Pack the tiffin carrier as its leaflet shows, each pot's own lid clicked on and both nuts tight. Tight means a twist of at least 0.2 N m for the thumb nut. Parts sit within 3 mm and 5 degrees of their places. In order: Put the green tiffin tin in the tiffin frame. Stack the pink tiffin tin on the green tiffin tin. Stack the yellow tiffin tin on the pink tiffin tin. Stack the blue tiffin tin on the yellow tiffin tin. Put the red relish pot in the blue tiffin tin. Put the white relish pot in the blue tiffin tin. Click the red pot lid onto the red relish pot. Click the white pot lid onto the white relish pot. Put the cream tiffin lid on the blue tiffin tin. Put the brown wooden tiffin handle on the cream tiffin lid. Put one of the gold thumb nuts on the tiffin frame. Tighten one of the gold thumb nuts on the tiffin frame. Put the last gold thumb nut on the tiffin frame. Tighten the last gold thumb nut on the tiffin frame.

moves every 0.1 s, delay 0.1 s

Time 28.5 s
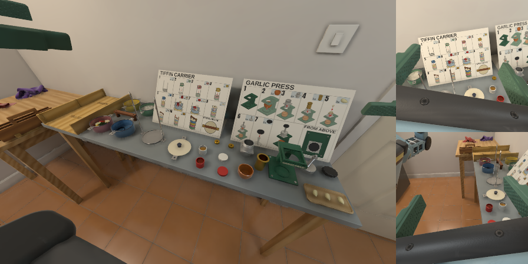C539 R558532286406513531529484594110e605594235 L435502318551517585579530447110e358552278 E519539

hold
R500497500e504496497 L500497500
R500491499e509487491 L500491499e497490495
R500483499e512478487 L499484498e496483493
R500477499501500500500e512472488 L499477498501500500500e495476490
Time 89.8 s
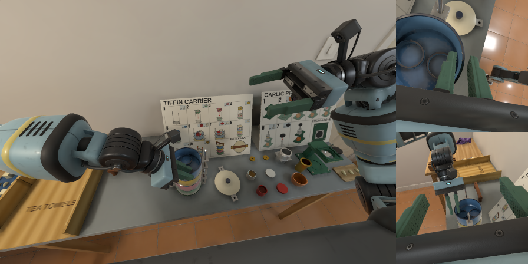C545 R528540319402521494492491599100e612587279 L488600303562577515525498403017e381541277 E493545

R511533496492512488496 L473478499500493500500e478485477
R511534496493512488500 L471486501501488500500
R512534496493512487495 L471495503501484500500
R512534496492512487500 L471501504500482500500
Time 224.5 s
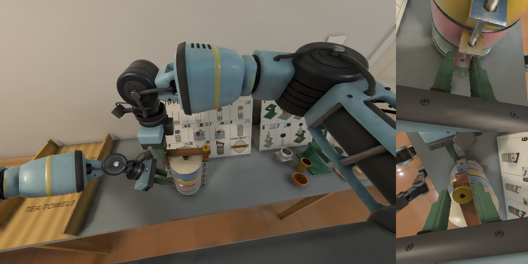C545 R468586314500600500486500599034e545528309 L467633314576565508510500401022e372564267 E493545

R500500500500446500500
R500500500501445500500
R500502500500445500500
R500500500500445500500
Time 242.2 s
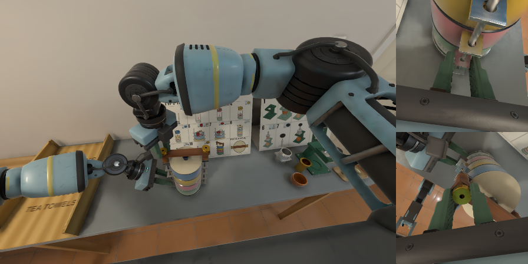C545 R468588314500600500565500576024e544526308 L466634315576564508510500400022e372564267 E493545

R500500499499556500500
R500500499499556500500
R500500500500556500500
R500499500500556500500
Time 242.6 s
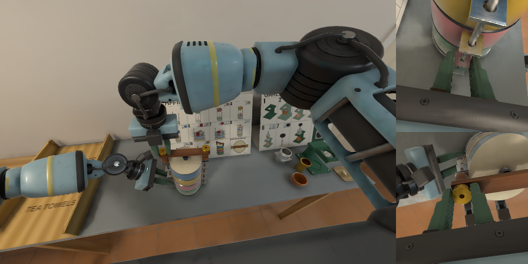C545 R468588314500600500599500513025e544523307 L466633315576565508510500400022e372564267 E493545

R500499500500557500500e497487495
R500500500500554500500
R500500500500534500500
hold
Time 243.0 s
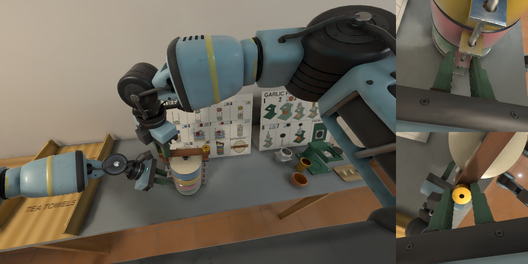C545 R468588314500600500573500432025e543518305 L466633315576565508510500400022e372564267 E493545

R500500500499503500500
hold
R500500500500504500500
R500500500500521500500
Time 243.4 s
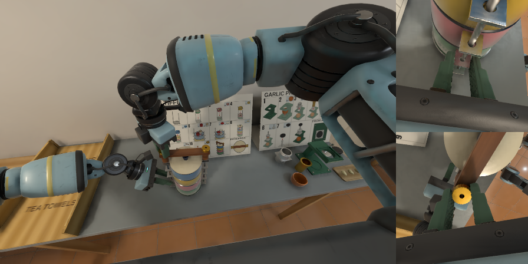C545 R468588314500600500570500428025e543518305 L466633315576565508510500400022e372564267 E493545

R500500500500539500500
R500500500500532500500
hold
R500499499499502500500
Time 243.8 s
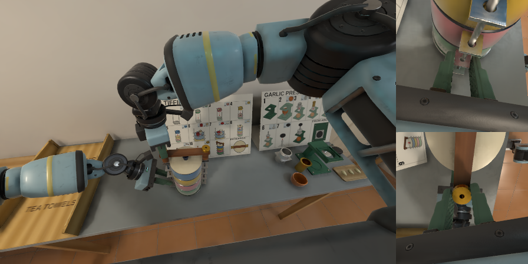C545 R468588314500600500536500407024e542515304 L466633315576565508510500400022e372564267 E493545

hold
hold
hold
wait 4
R500499498500500500512 L500500500500500500518
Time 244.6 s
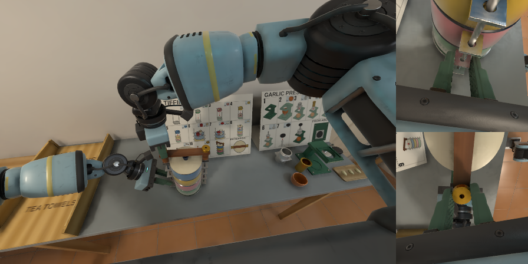C545 R468588314500600500536500407024e542515304 L466633315576565508510500401022e372564266 E493545

hold
hold
hold
R500494501 L497497500
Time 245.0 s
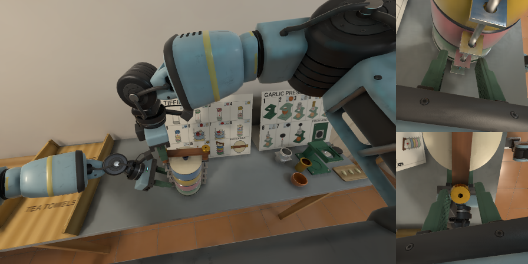C545 R468587314500600500536500407036e542515304 L466633315576565508510500400040e372564267 E493545

R501483501 L490492499
R509475501500498500500 L480484498
R525475503500495500500 L469477497
R540480505500492500500 L461476496
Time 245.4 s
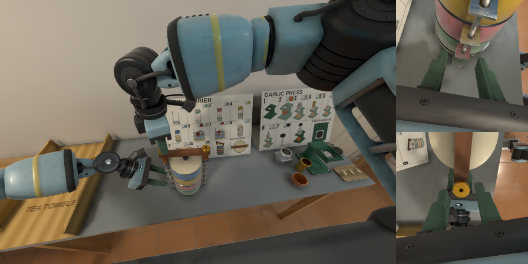C545 R471580314500600500538500407036e545512303 L460628314576565508510500401040e369562263 E493545

R548488507500491500500 L457481495
R551494507500490499500e548495497 L455486494
R552494507500490499500 L452488494
R551493507500490500500 L451489494
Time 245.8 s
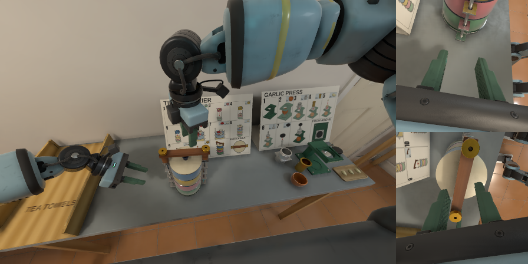C545 R491575317500600500551500414036e564509303 L441620312576565508510501401040e359558250 E493545

R551494507500490500500 L452490494e488491473
R552494507500490499500 L462491496
R551494507500491499500 L481495498
R551494507500491500500
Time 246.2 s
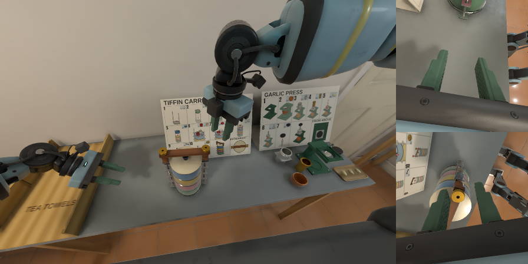C545 R514572320500600500563500422036e585511299 L423616309576564508510501401040e354555239 E493545

R551494508500490500500e542508481
R541496506500492499500e531505483
R521498502500496499500
hold
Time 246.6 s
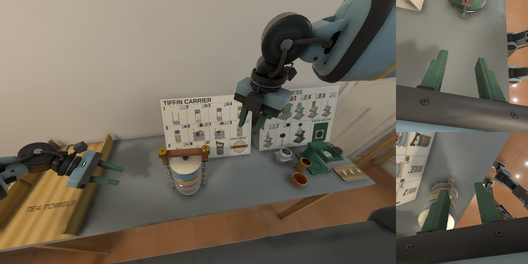C545 R532570322499600500572501430036e602514291 L423616309576564508510501401040e354555238 E493545

hold
hold
hold
hold
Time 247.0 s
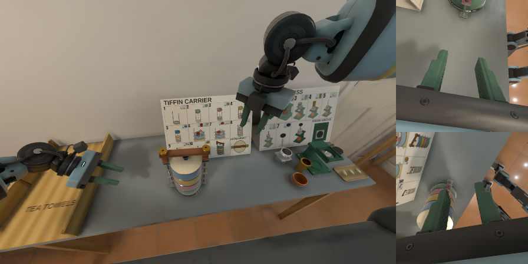C545 R533570322500600500572500431036e604514290 L423616309576564508510500400040e354555238 E493545

R500501501
hold
hold
hold
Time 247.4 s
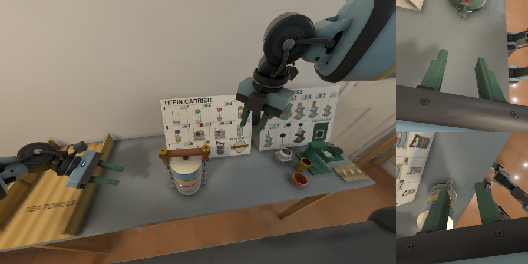C545 R533570322500600500572500431036e603514291 L423616309576564508510500400040e354555238 E493545

hold
hold
hold
hold
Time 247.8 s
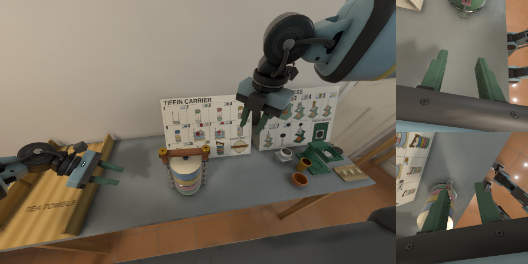C545 R533570322500600500572500431036e603514291 L423616309576564508510500400040e354555238 E493545

hold
hold
hold
hold
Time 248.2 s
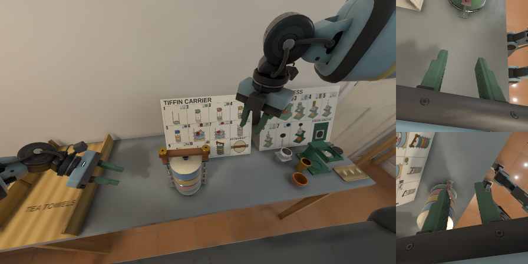C545 R533570322500600500572500431036e603514291 L423616309576564508510500400040e354555238 E493545

done
